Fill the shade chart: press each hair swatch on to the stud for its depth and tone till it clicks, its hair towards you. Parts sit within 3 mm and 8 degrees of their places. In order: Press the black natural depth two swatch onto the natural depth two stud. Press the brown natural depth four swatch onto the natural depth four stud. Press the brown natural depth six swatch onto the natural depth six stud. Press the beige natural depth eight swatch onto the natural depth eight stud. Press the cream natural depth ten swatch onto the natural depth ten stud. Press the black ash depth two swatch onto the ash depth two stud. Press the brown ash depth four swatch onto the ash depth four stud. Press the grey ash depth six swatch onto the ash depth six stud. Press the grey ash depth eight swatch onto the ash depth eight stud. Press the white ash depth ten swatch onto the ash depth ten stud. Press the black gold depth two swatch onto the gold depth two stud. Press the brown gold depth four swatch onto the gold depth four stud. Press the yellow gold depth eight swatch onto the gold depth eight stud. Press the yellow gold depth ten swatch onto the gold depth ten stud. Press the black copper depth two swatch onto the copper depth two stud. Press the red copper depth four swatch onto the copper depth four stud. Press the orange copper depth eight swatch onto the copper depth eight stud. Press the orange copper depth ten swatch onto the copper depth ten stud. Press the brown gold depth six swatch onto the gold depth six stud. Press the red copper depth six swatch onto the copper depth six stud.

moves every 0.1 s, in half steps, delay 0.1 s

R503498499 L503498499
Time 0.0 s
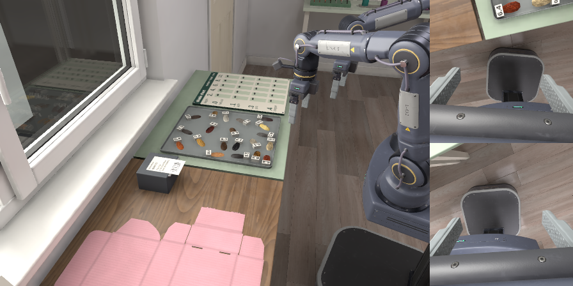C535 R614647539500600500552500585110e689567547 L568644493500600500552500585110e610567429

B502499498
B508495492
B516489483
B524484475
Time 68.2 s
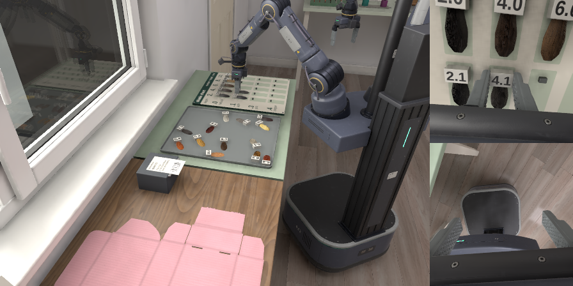C535 R658647669500600500594500535110e721567628 L529701647500600500523500597029e560587601

hold
L501506498500500500500
hold
L501506498500500500515
L501504498500500500513
L501500498
hold
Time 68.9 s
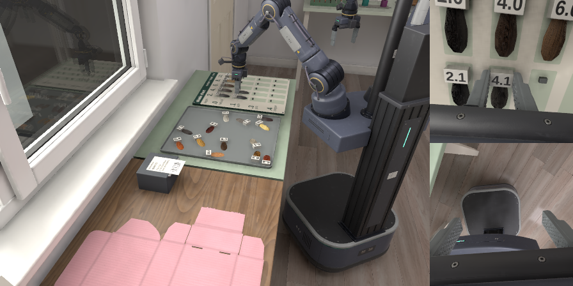C535 R658647669500600500594500535110e721567628 L529701647500600500523500597029e560587601

L501498498
L501486498
L503472499
L502456496500496500500
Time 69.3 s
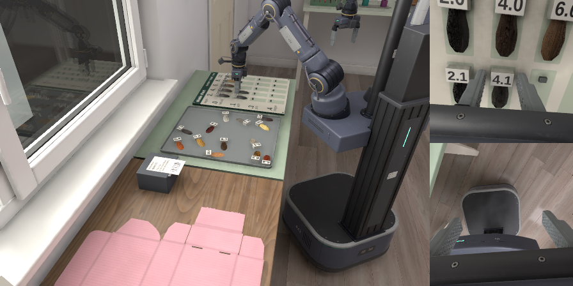C535 R658647669500600500594500535110e721567628 L529699646500600500523500597042e560586600

L502446490500490500500
L503458471500470500500
L508478449500450500500
L507492429500432500500
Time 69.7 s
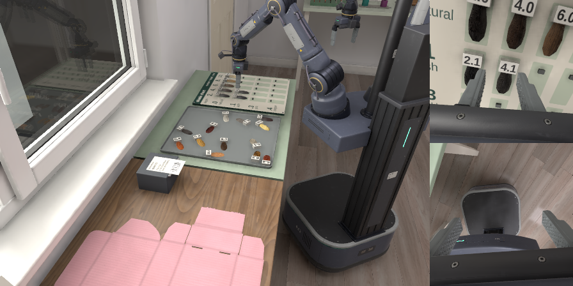C535 R658647669500600500594500535110e721567628 L529691642500600500507500600042e564581595

L507498419500420500500
L508498411500410500500
L509498409500408500500
L509498409500408500500
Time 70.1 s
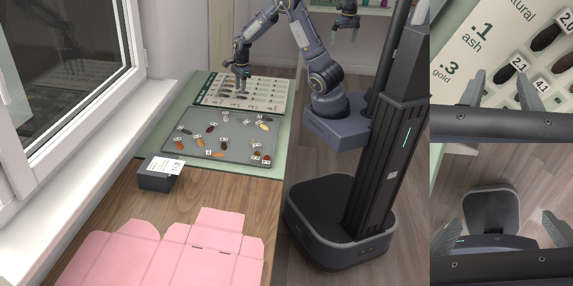C535 R658647669500600500594500535110e721567628 L531690624500600500448500585042e569576587

L508498411500410500500
L508498411500410500500
L510500407498408499500
L511500409498410499500
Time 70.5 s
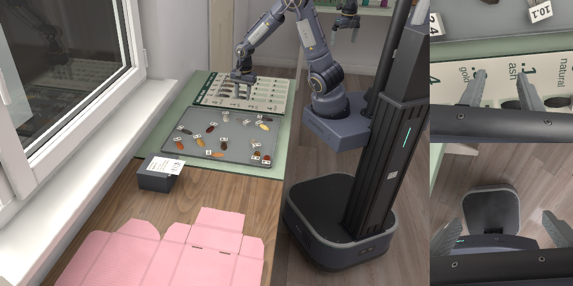C535 R658647669500600500594500535110e721567628 L532690605500600500406500533042e574571579

L508498411500410500500
L508500412500410500500
L508502411498410499500
L507504423500424500500
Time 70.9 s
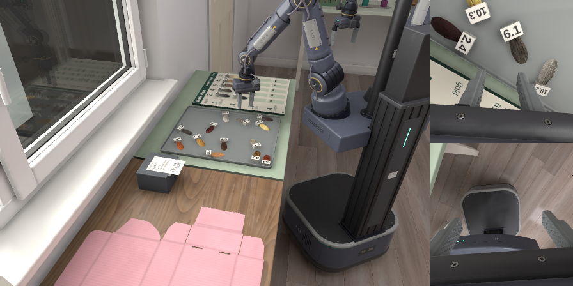C535 R658647669500600500594500535110e721567628 L534690586500600500406500466042e578569571

L507508434499436502500
L506508459497460501500
L502504479498480499500
L501500492500492500500
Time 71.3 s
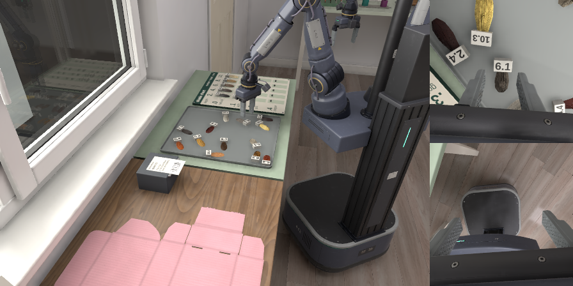C535 R658647669500600500594500535110e721567628 L535692574500600500427500431042e579569568

L502500496
hold
hold
L500512500
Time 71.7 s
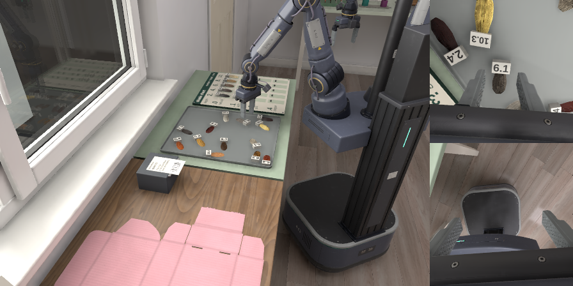C535 R658647669500600500594500535110e721567628 L535692573500600500429500430042e579569568

L500526500
L501536498
L501538498
L501532498
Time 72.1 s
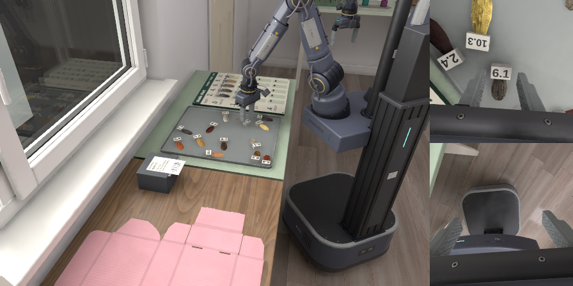C535 R658647669500600500594500535110e721567628 L535698573500600500429500430042e574571573

L501522498500500500480
L503510499
hold
hold
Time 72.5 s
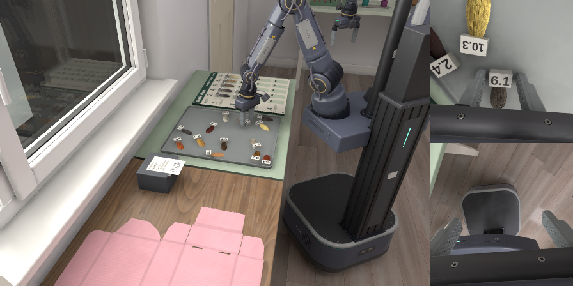C535 R657647669500600500594500535110e721567628 L535703573500600500429500430042e569574577

hold
hold
L501496498
L500484500
L500468500500500500490e529484475
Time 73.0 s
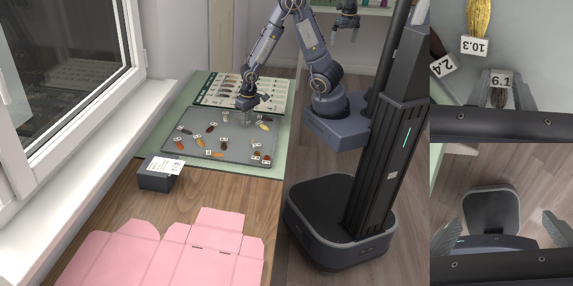C535 R658647669500600500594500535110e721567628 L535703573500600500429500430029e569574577

L502448505500504500500e544476460
L501438513500512500500e552476452
L501454535500532500500
L500478558500552500500
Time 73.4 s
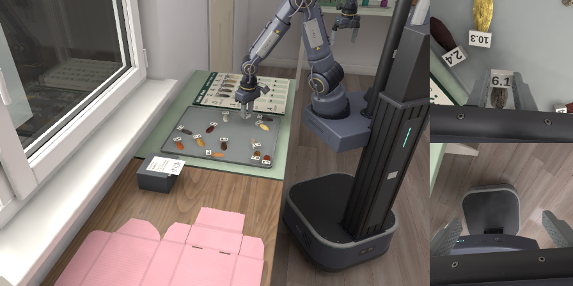C535 R658647669500600500594500535110e721567628 L535693575500600500426500433029e578569569

L498492584500570500500
L499498599500582500500
L499500608500592500500
L500500606501592498500
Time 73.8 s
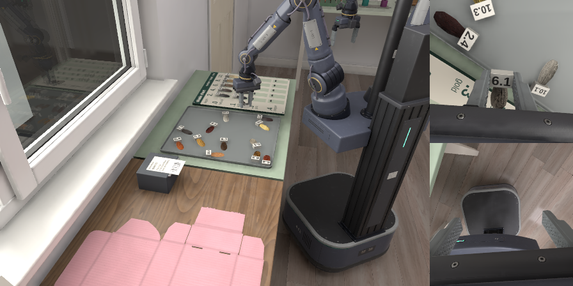C535 R658647669500600500594500535110e721567628 L534690592500600499403500476029e578569572

L498498605503592499500
L498498605502590501500
L498498607502592501500
L498498605500590500500
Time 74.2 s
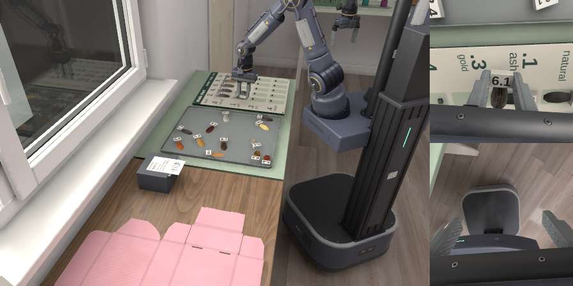C535 R657647669500600500594500535110e721567628 L533690615500600500410500544029e573572583

L499498603500590500500
L498500607503592499500
L497504602503588499500
L498508601500588500500
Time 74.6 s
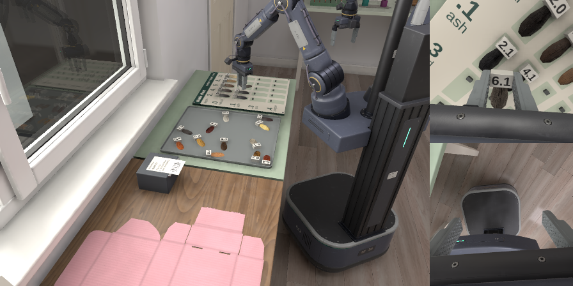C535 R658647669500600500594500535110e721567628 L533690638500600500459500591029e568578594

L500514591500578500500
L499520571502562501500
L500518543502540501500
L501512520502520501500
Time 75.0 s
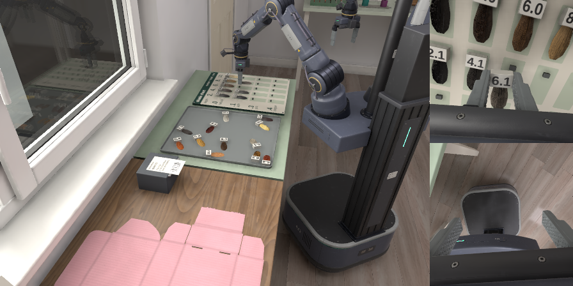C535 R658647669500600500594500535110e721567628 L532694658500600499515500599029e563586605

L501504507
hold
L501498498500500500500
L501498498
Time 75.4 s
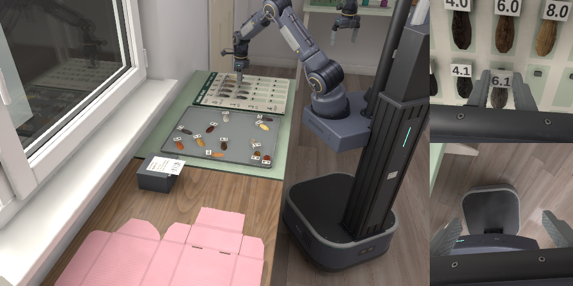C535 R658647669500600500594500535110e721567628 L532695661500600500524500597029e562588607

L501500498
L501508498
L502518496
L501520498
L503518499
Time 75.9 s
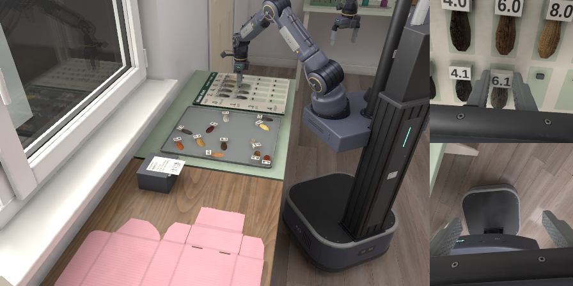C535 R658647669500600500594500535110e721567628 L532698661500600500524500597029e562589608

L503516499e490510504
L501512498
L501508498
hold
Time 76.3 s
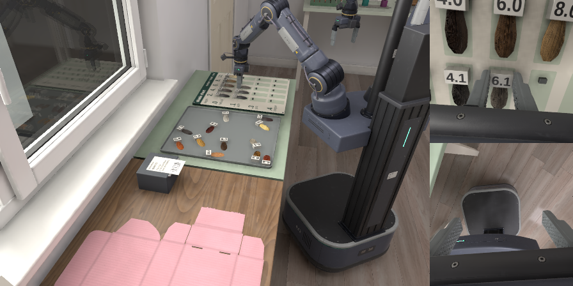C535 R658647669500600500594500535110e721566628 L532701661500600500524500597029e560591609

hold
L501502498500500500515
L501500498500500500513
hold
L501498498
L501486498
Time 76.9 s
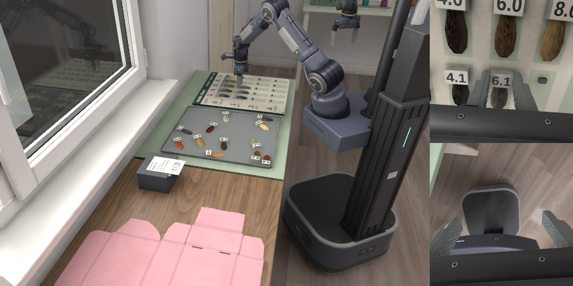C535 R658647669500600500594500535110e721566628 L532701661500600500524500597035e560591608

L502470496500498500500
L501454492500496500500
L503448482500492500500
L505460457500480500500
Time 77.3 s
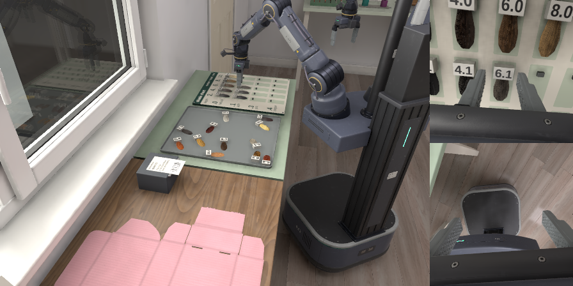C535 R658647669500600500594500535110e721566628 L532694659500600500522500598042e562588606

L506482427500468500500
L506492399500456500500
L510496381500446500500
L510498375500444500500
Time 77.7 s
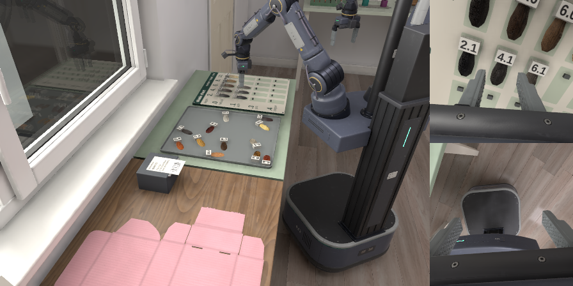C535 R658647669500600500594500535110e721566628 L533690642500600500495500600042e566580596

L511498373500444500500
L510498370498442499500
L511498373498442499500
L510500370500440500500
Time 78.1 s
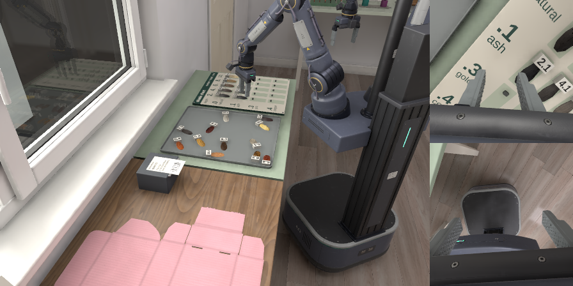C535 R658647669500600500594500535110e721566628 L535690615500600500453500589042e572573581

L510498370500442500500
L511498373498442499500
L510498375498444499500
L510500370500442500500
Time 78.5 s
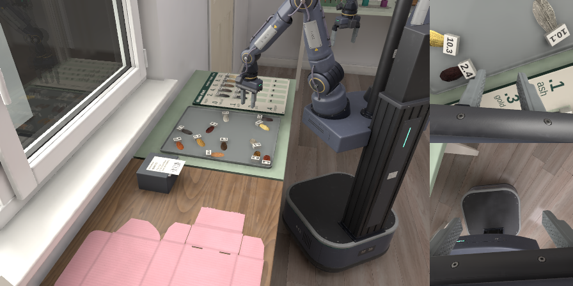C535 R658647669500600500594500535110e721566628 L537690587500600500420500560042e579569568

L510498370500442500500
L511498373498442499500
L510500370498442499500
L508500374497444501500
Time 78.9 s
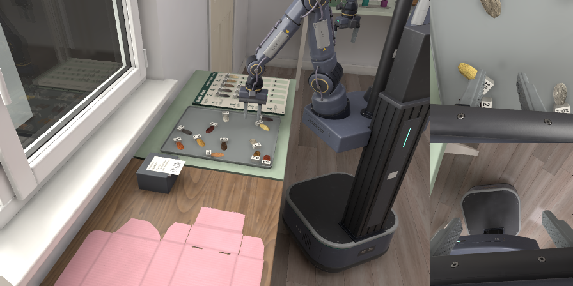C535 R658647669500600500594500535110e721566628 L539690559500600501402500520042e584567561

L507502376497444501500
L508506391500452500500
L508510412500462500500
L505508446497476501500
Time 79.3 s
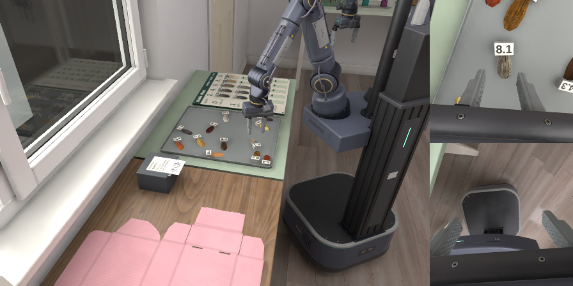C535 R658647669500600500594500535110e721566628 L541691534500600501402500482042e579569564

L503504471498488499500
L502500490500496500500
hold
L500500500
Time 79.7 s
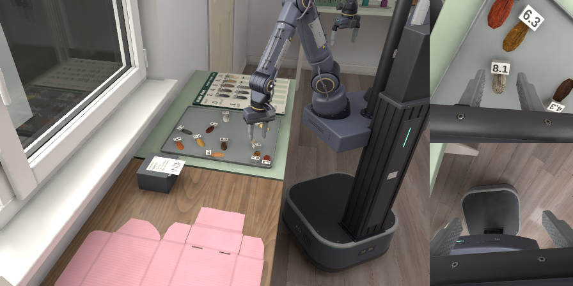C535 R658647669500600500594500535110e721566628 L541692529500600500404500473042e573572565

hold
L502502501
L502512501
L501526503
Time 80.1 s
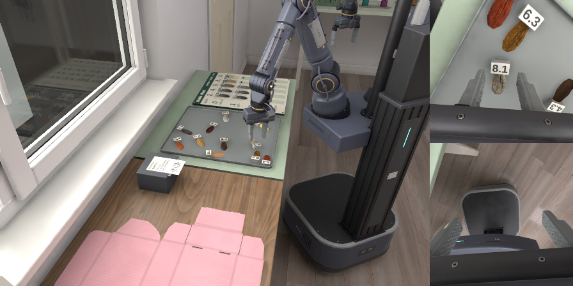C535 R658647669500600500594500535110e721566628 L541693529500600500404500473042e573572565

L502536501
L502540501
L502532501
L503522499500500500480
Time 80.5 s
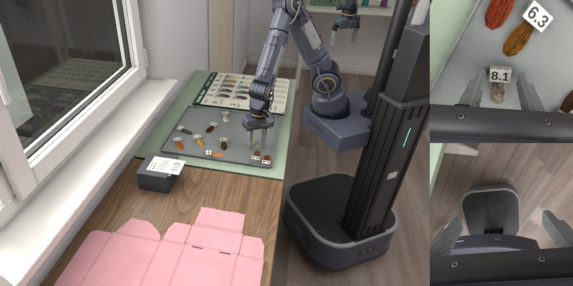C535 R657647669500600500594500535110e721566628 L541701529500600500404500473042e565576566

L503510499
L500502500
hold
hold
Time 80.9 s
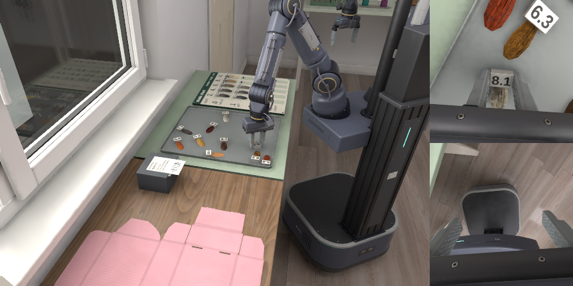C535 R658647669500600500594500535110e721566628 L541703529500600500404500473030e562578566

hold
L503496499
L503484499500500500490
L502468501500502500500
L500448506500504500500
L500440517500506500500
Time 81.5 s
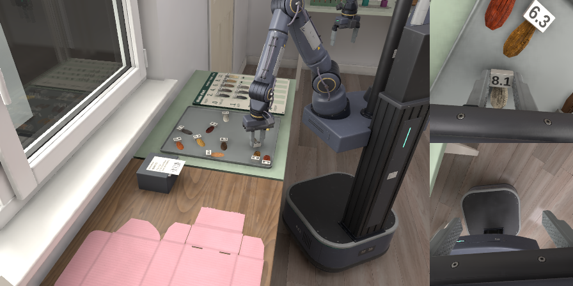C535 R657647669500600500594500535110e721566628 L541699529500600500404500473029e566576566

L500456543500518500500
L499480571500530500500
L498494596500540500500
L498498618500548500500
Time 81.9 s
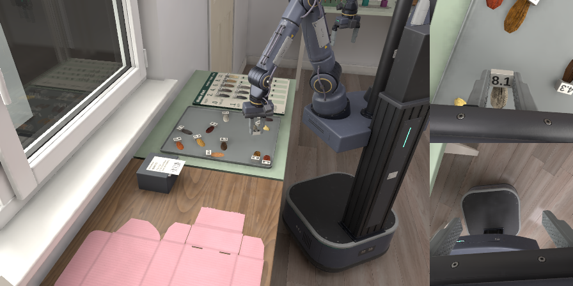C535 R658647669500600500594500535110e721566628 L541690538500600500401500486029e580569563

L497498624500550500500
L496498626502552501500
L497498628503554499500
L499498625501552498500
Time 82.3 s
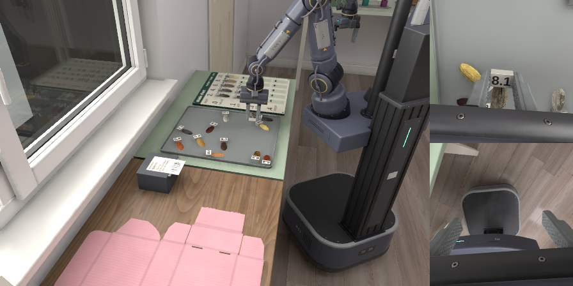C535 R658647669500600500594500535110e721566628 L540690565500600499403500524029e584567561

L497500628500552500500
L497500628502552501500
L497498624503552499500
L496498628503554499500
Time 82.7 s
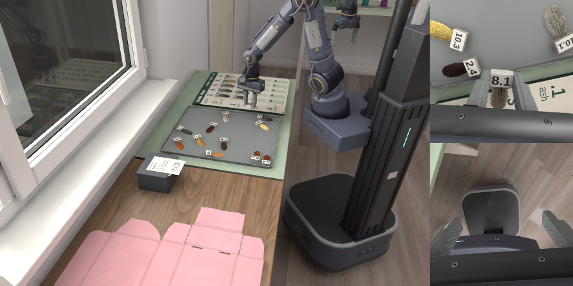C535 R658647669500600500594500535110e721566628 L539690593500600499419501559029e579569569

L496500626502552501500e469520561
L497500624502550501500e471522560
L497498624502552501500
L496498626500554500500
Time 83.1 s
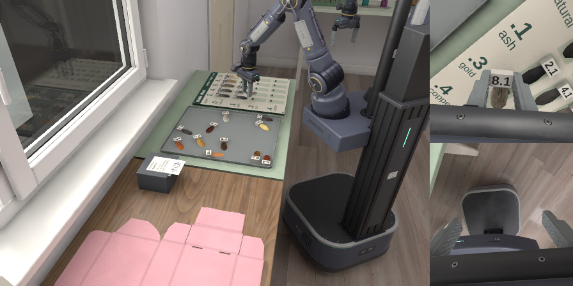C535 R658647669500600500594500535110e721567628 L538690620500600499449500586029e572573582

L495498623500552500500
L496500628502552501500
L497504624502550501500
L497508620500550500500
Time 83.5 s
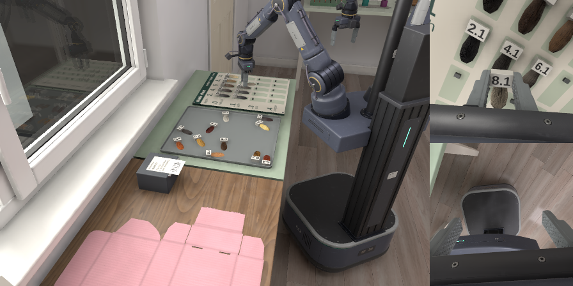C535 R658647669500600500594500535110e721567628 L536690648500600499486501599029e567580598

L498514605500544500500
L498520584502536501500
L499518551502522501500
L498512525502510501500
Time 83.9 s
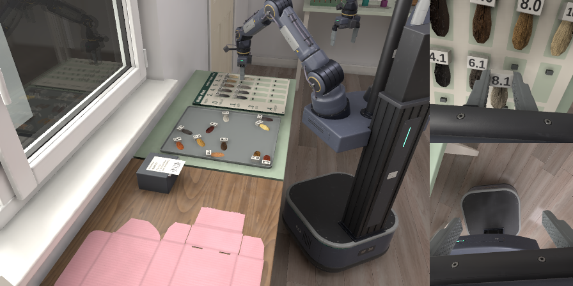C535 R658647669500600500594500535110e721567628 L536694671500600499520501598029e564591613

hold
L500500500
hold
hold
L503508499
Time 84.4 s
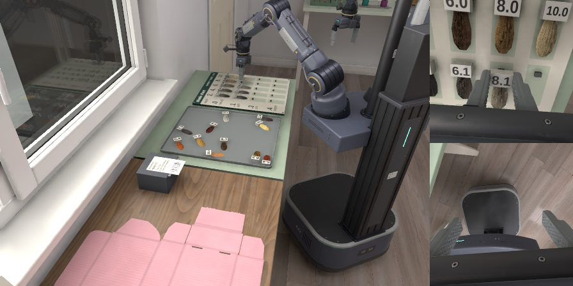C535 R658647669500600500594500535110e721567628 L535696675500600500524500597029e563594616

L503518497500498500500
L502520496
L501516498
L503516499
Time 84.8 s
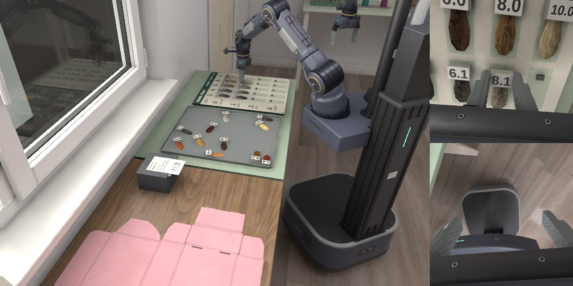C535 R658647669500600500594500535110e721567628 L536699675500600500523500597029e563595617

L503514499
L503508499
hold
hold
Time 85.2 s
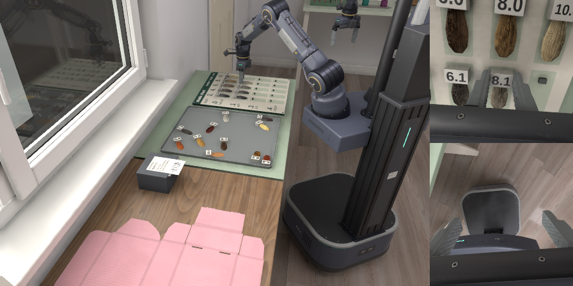C535 R658647668500600500594500535110e721567628 L536701675500600500523500597029e563596618

L501504498501500498514
L501500498501500498513
hold
L502498501
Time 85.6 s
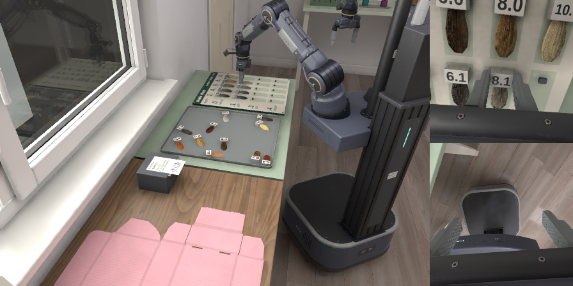C535 R658648669500600500594500535110e721567628 L536701675500600499523501597035e563596618

L503484499
L501470498
L499454491502504501500
L497448481500510500500
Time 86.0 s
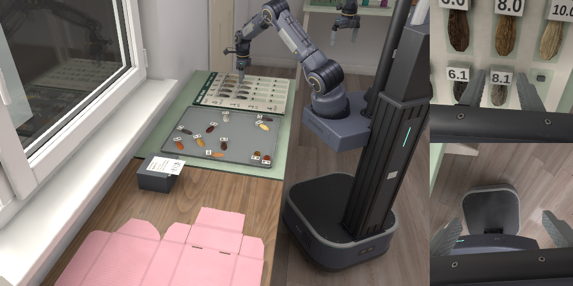C535 R658647669500600500594500535110e721567628 L536698675500600500523500597042e563595616

L487462452500522500500
L478480422500534500500
L469492390500548500500
L464496371500558500500
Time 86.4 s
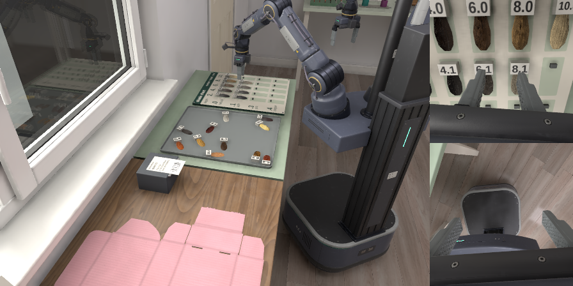C535 R658647669500600500594500535110e721567628 L533690665500600500538500593042e563588607

L462498364500562500500
L462498364500562500500
L461498361500564500500
L461498361498564499500
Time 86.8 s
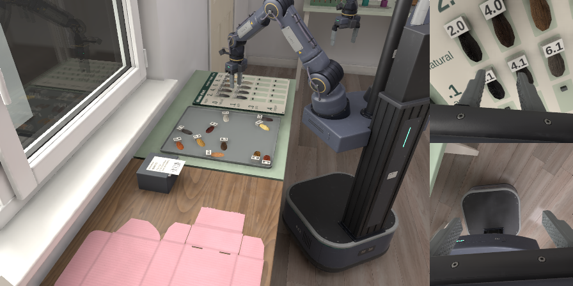C535 R658647669500600500594500535110e721567628 L525690637500600501574500567042e560581587

L461500361498564499500
L465502369500560500500
L466506381499554502500
L474508405499544502500
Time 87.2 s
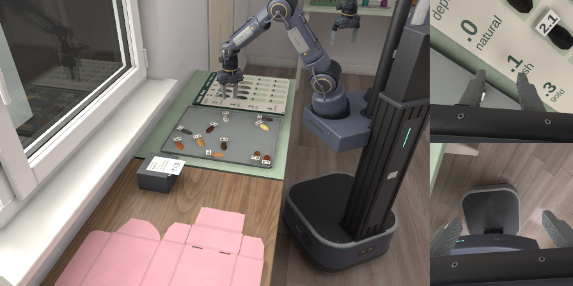C535 R658647669500600500594500535110e721567628 L516690607500600500596500526042e562578573

L485506442500528500500
L492504471500514500500
L498500488
hold
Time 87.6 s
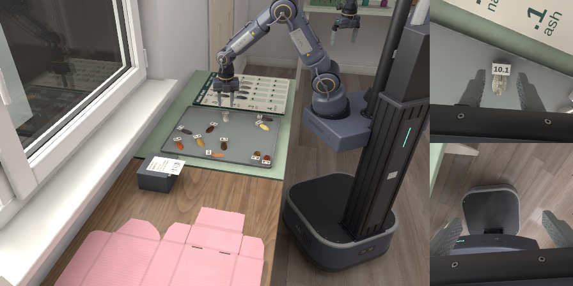C535 R657647669500600500594500535110e721567628 L512692593500600501600500504042e562578568

L503498499
hold
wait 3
L503496499
hold
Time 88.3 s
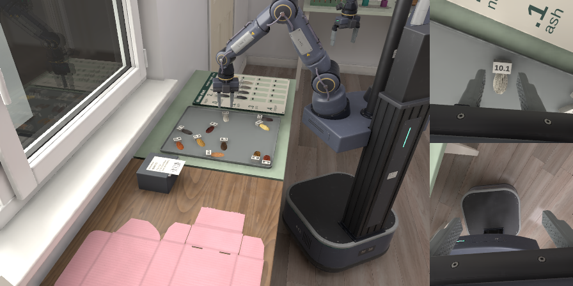C535 R657647669500600500594500535110e721567628 L512692593500600500600500503042e562578568

hold
hold
L503512499
L503528499e481514499
L503538499
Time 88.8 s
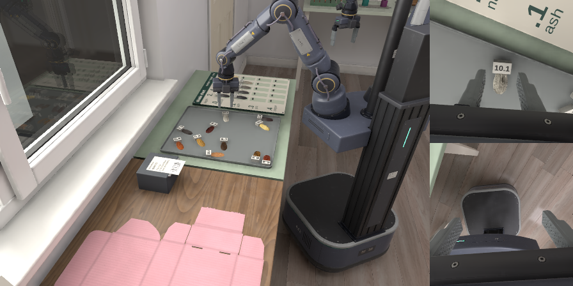C535 R658647669500600500594500535110e721567628 L512693593500600500600500503042e561579568

L503538499
L503532499
L503522499500500500480
L503510499
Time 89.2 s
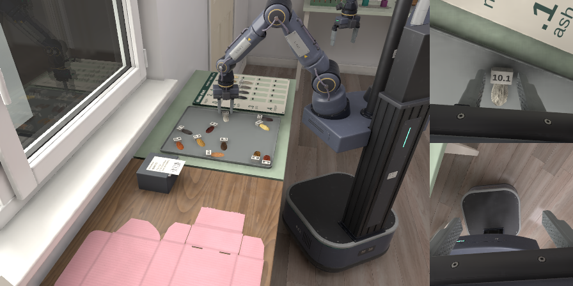C535 R657647669500600500594500535110e721567628 L512701593500600500600500503042e557583569

hold
hold
hold
hold
